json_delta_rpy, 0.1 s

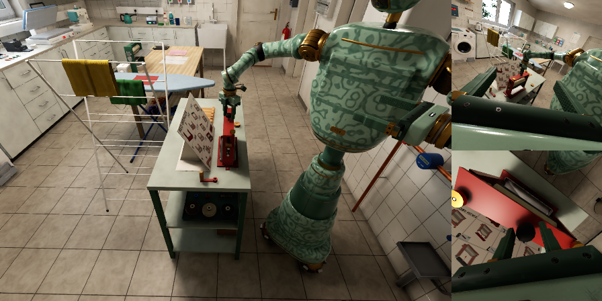R 271 -501 253, 0 0 -100, 3 100 0, 46. L 438 102 593, -21 -98 -7, -98 20 9, 110. Base. Camera 1022 149 834, -58 -51 -64, -68 74 2

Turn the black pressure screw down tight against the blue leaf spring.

{"right": {"rotation": {"roll": 0.1, "pitch": -0.1, "yaw": 11.3}}}
